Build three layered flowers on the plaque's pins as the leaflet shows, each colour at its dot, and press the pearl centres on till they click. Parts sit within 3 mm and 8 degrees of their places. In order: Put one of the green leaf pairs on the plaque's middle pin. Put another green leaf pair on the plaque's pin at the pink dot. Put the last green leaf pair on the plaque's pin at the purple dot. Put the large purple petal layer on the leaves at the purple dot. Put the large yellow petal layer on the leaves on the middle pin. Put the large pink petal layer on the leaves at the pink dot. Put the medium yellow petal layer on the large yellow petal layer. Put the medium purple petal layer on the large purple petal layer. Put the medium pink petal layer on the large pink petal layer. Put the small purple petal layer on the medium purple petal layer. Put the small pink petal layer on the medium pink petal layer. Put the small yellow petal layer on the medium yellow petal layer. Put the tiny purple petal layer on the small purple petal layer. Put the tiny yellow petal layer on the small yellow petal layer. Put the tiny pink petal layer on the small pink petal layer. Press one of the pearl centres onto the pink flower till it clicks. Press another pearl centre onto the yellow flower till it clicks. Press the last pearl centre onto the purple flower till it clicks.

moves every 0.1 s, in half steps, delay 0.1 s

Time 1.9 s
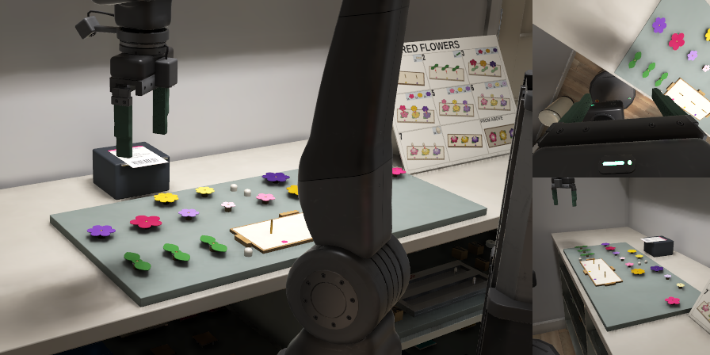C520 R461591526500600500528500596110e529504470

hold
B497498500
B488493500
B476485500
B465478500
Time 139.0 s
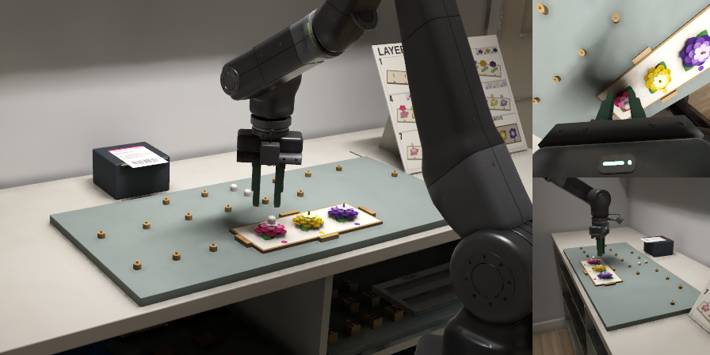C520 R506636589500600499600500501026e544521526

R469500595
R469498595502502500500
R469498595
R470498593
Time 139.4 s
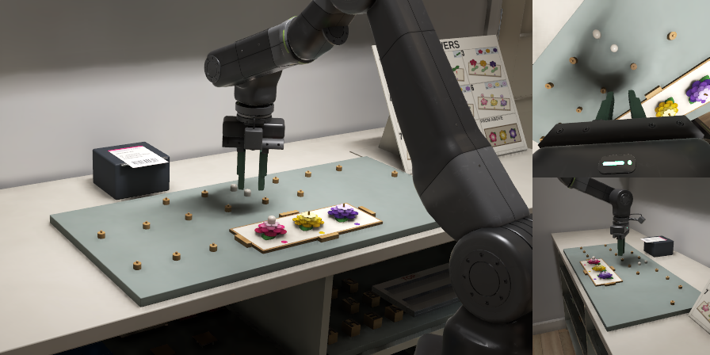C520 R499636610501600499600499500026e537532539

R475502583
R478504570
R484508550
R491510529
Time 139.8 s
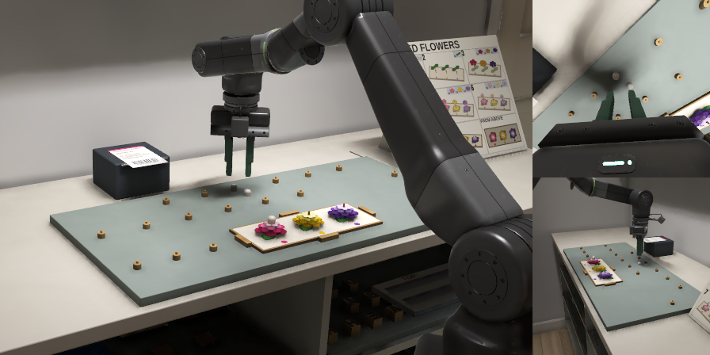C520 R493637628501600500600499500026e532545551

R495508512
R498506504
R500502500
hold
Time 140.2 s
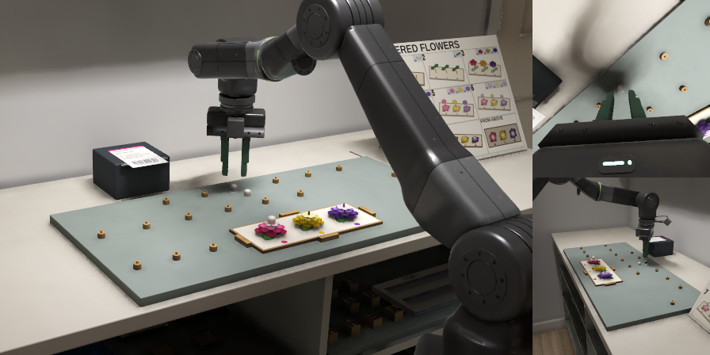C520 R491639633501600500600499500026e530550554

hold
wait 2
R502514498
R502530500
R502532500
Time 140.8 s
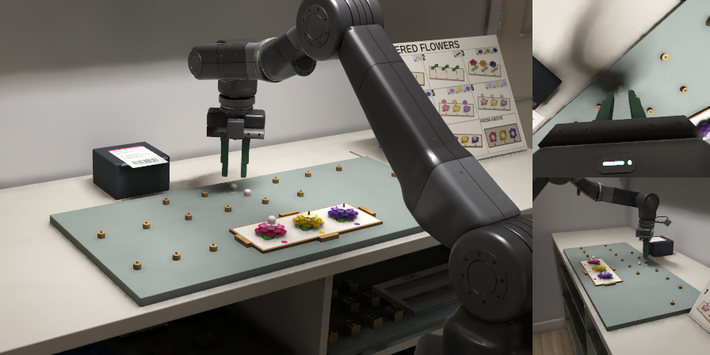C520 R491641633500600500600500500026e530551555

R502522498
R500512498
R500506498
hold
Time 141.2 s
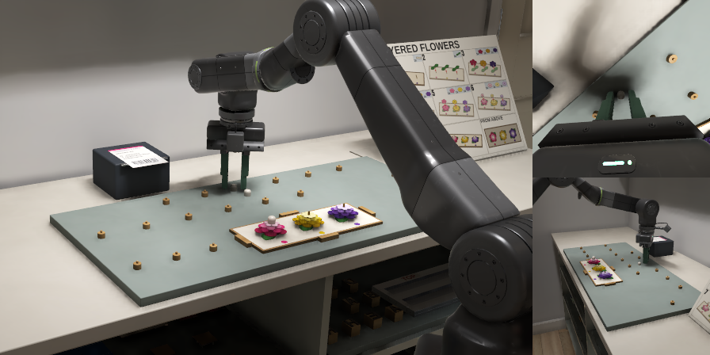C520 R491647633500600500600500500026e529553556

R502498498
R502498498500500502474
hold
hold
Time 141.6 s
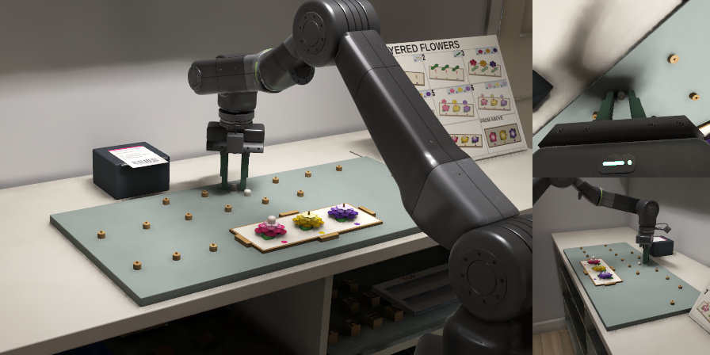C520 R491647633500600500600500500026e529553556

hold
hold
hold
hold
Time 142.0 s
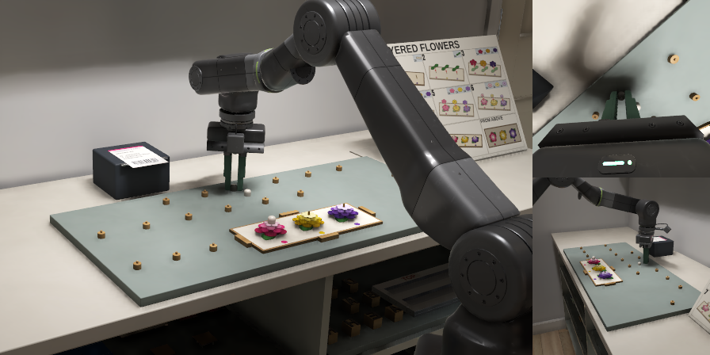C520 R491647633500600500600500500013e529553556

hold
R502488498
R502478496
R509468489
R518462478
R532460459
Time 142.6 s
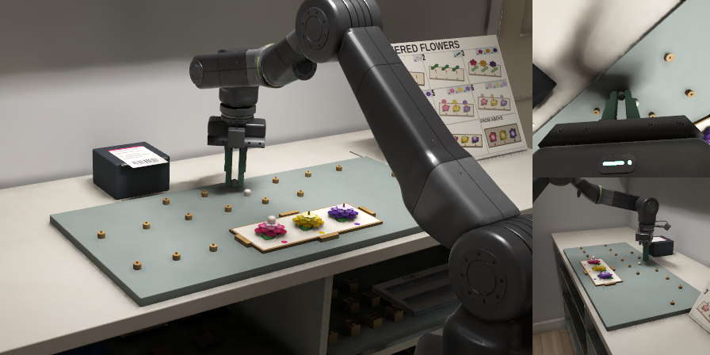C520 R492643632500600500600500500013e530550555

R545462442
R556476429
R561490422
R563498422
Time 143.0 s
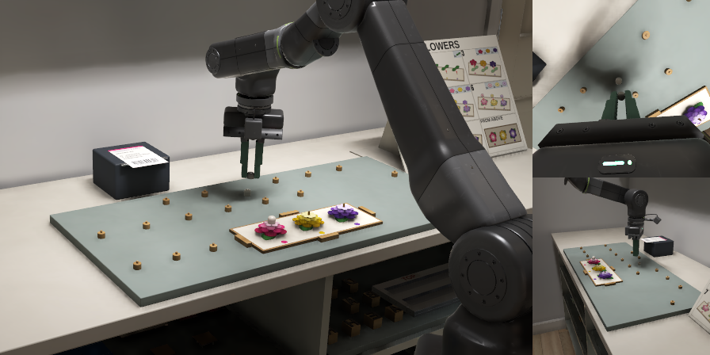C520 R501636621499600500600501500013e537537546

R563498422
R563496420
R561496422
R556498431
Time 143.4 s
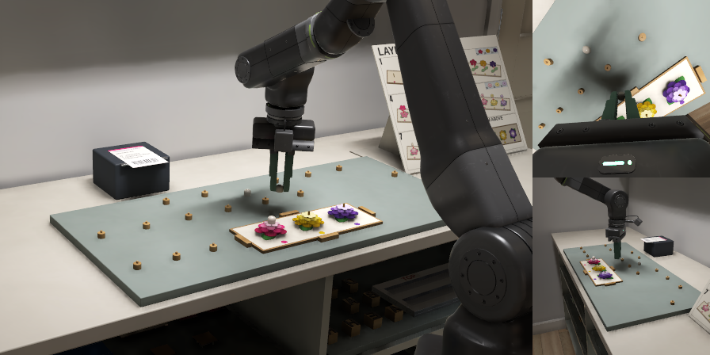C520 R515636604499600500600501500013e546524534

R547500439500498498500
R534502457
R522504472
R511504485
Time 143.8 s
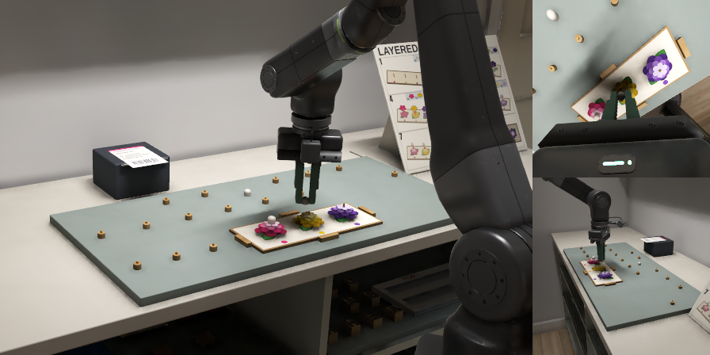C520 R525636592500600500600500501013e552518526

hold
hold
hold
hold
R502504498
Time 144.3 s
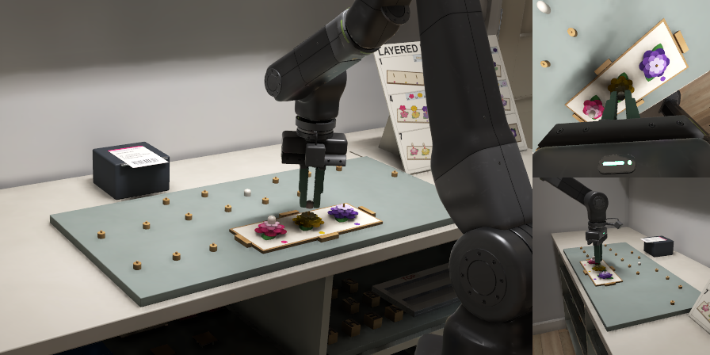C520 R526637590500600500600500501013e553517525

R502508498
R500510498
R500510498
R500508498
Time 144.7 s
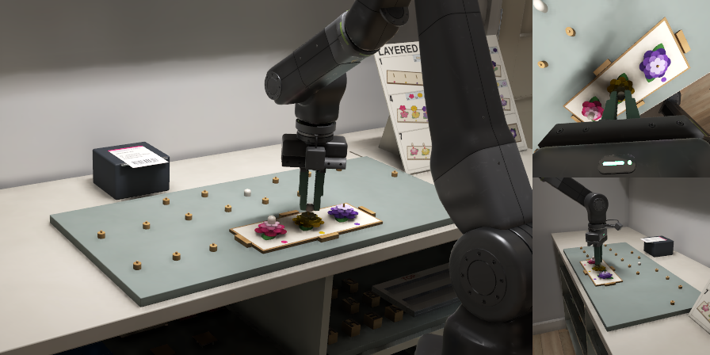C520 R526639590500600500600500501013e552518526

R500506498
hold
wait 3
R502506498
R502512498
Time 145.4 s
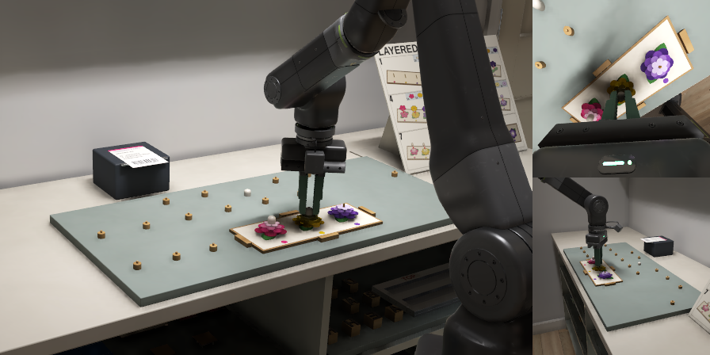C520 R526640590500600500600500501013e552518527

R502516498
R502518498
R502518498
hold
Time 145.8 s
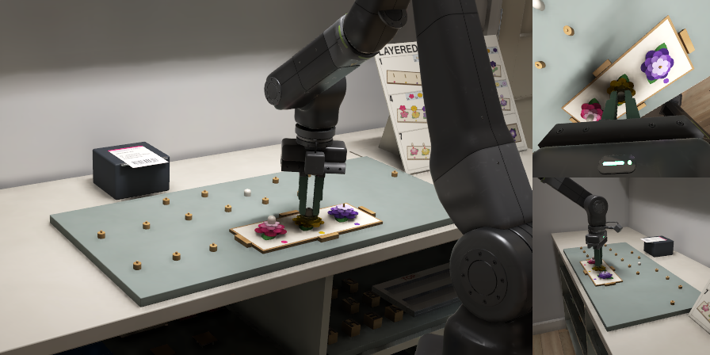C520 R526641590500600501600500501013e552519527

R502512498
R502508498
R502506498
hold
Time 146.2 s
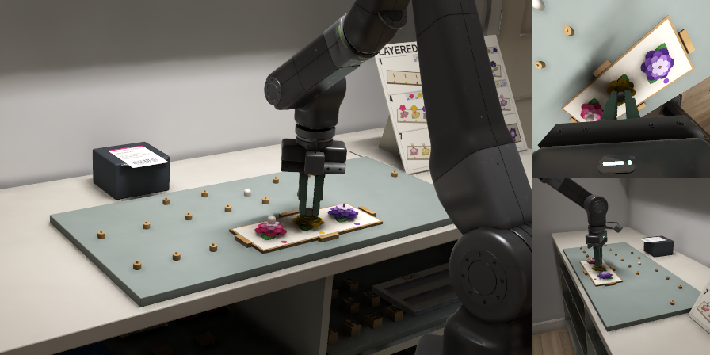C520 R526641590500600501600500501013e552519527

hold
R502500498
R502496498
R502494498
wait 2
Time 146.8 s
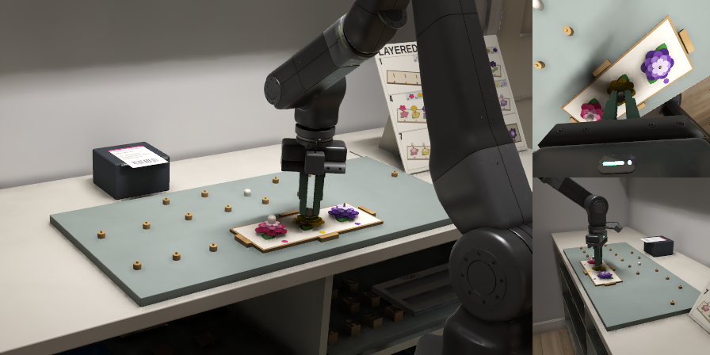C520 R526640590500600500600500501013e552519527

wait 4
R500500498
R500502498500500500513
hold
hold
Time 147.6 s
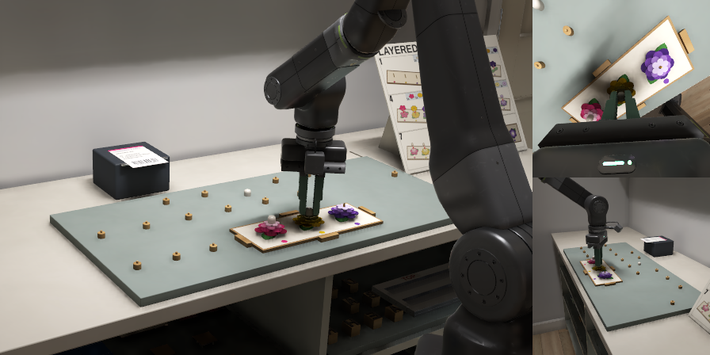C520 R526641590500600500600500501013e552519527

hold
hold
hold
R502496498
R502486498
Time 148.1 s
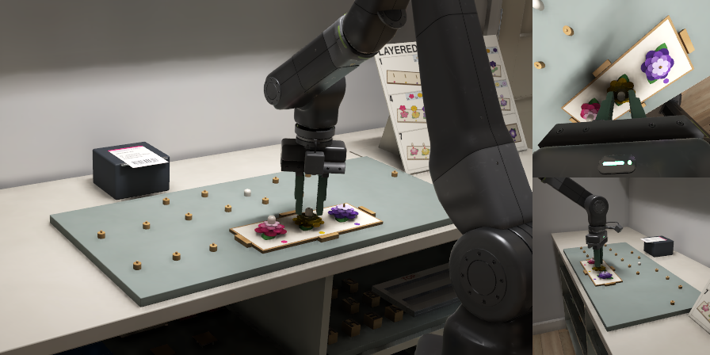C520 R526641590500600500600500501026e552519527

R500476500
R493478507
R484486520
R469494539
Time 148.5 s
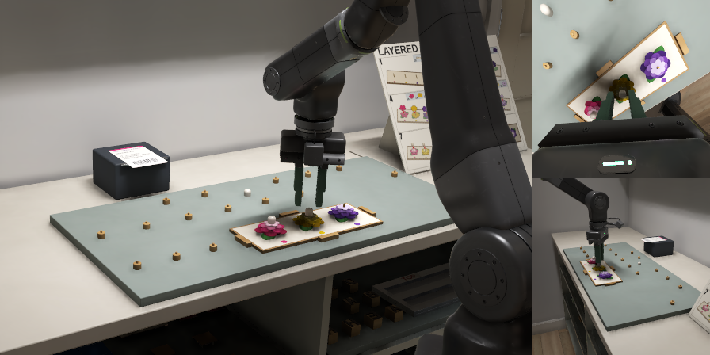C520 R525637591500600500600500501026e553518526

R455498558
R446500571
R441500578500502500500
R439498580
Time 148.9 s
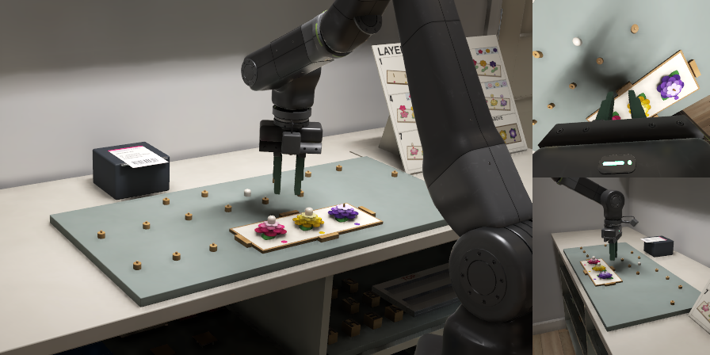C520 R515636605500600500600500501026e547524534

R441500580
R448502571
R455504558
R468508541
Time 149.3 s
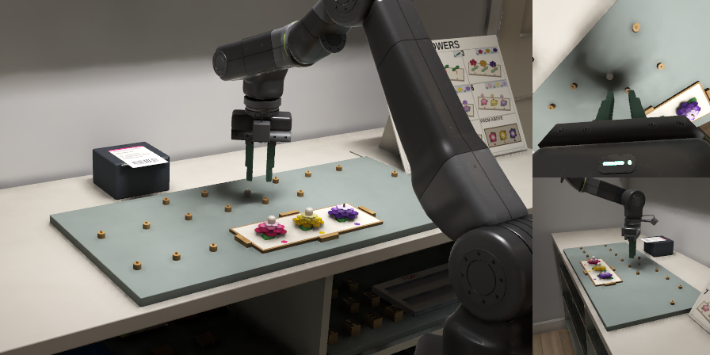C520 R502637622501600499600499500026e538536545

R480512526
R493510511
R498506502
hold
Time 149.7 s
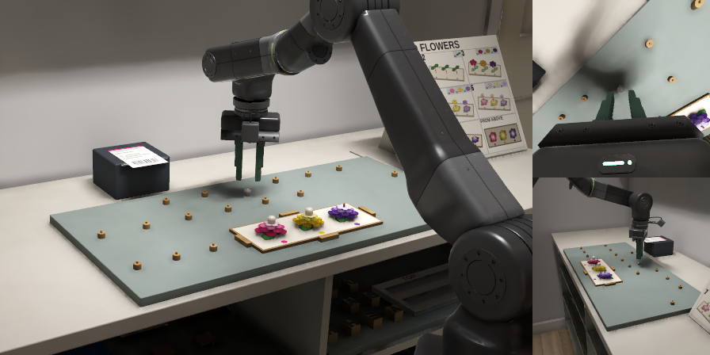C520 R498639627501600500600499500026e534543550

hold
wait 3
R502514498
R502530498
R502532498
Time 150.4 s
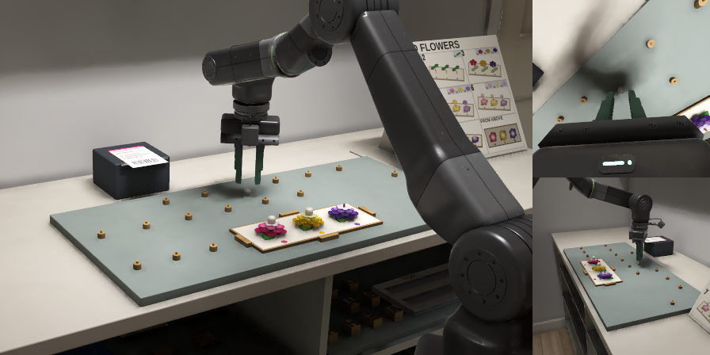C520 R498642627500600500600500500026e534543551

R500522498
R500512498
R502506498
R502500498
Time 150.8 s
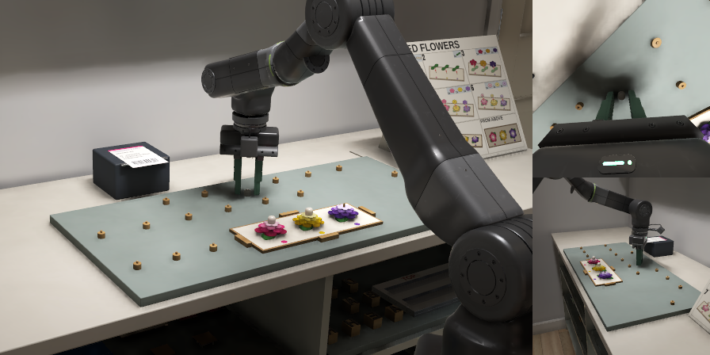C520 R498647627500600500600500500026e533546552

hold
R500498498500500502474
hold
hold
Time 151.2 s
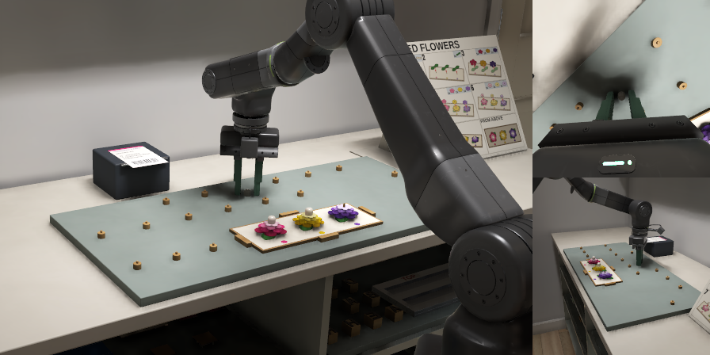C520 R498647627500600500600500500026e533546552

hold
hold
hold
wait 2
R502488498
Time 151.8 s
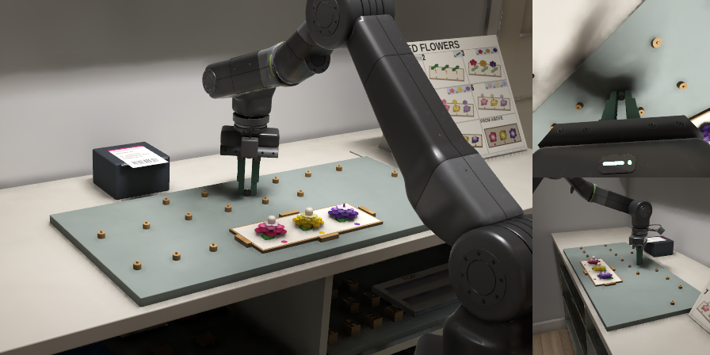C520 R498647627500600500600500500013e533546552

R504478498
R511468493
R523462486
R542460474
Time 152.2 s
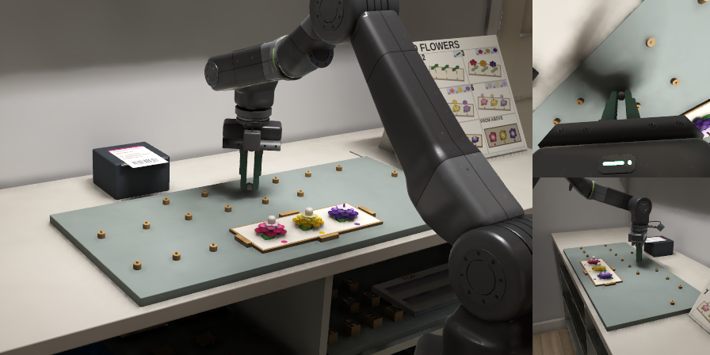C520 R500642626500600500600500500013e534543551

R559464464
R570476457
R578490453500500498500
R580496452
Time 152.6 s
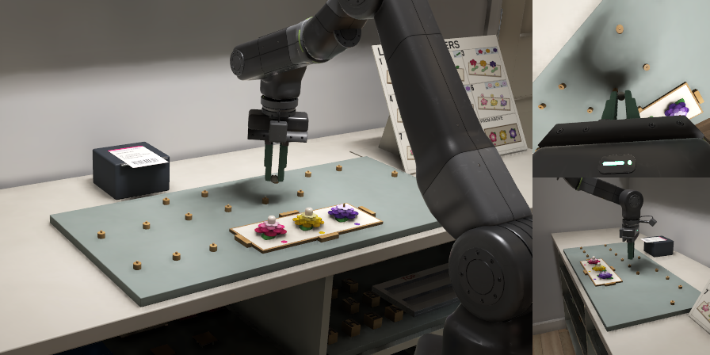C520 R513636619499600500600501500013e542533545

R580496452
R580498452
R578498453
R572498457
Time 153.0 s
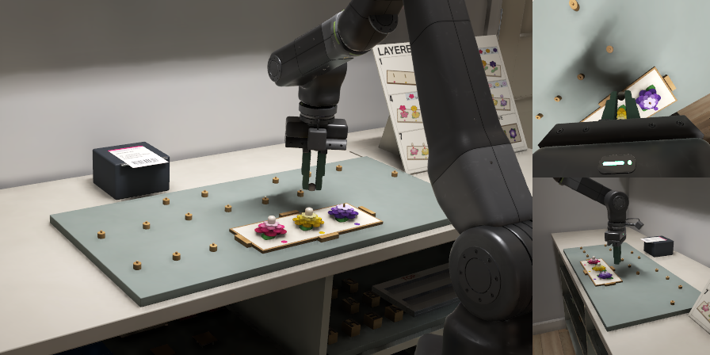C520 R530636609500600500600500500013e552524538

R561500464500498500500
R542502474
R527504483
R513504491
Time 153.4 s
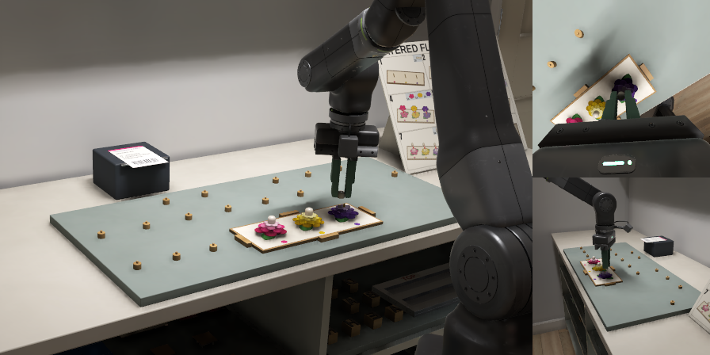C520 R542637602500600500600500501013e559519533

R506502495
hold
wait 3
R498500498
hold
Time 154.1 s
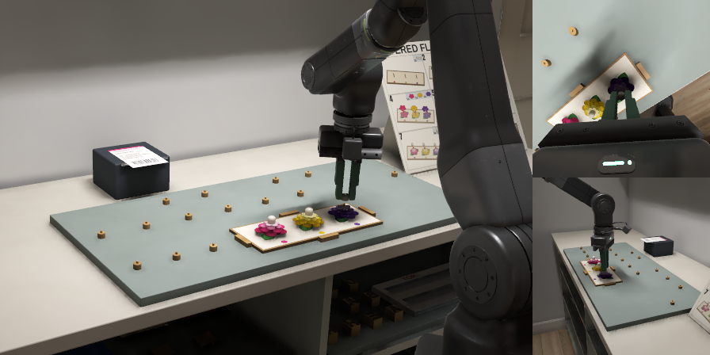C520 R543637602500600500600500501013e559519532

hold
hold
R500502498
R500506498
R500510498
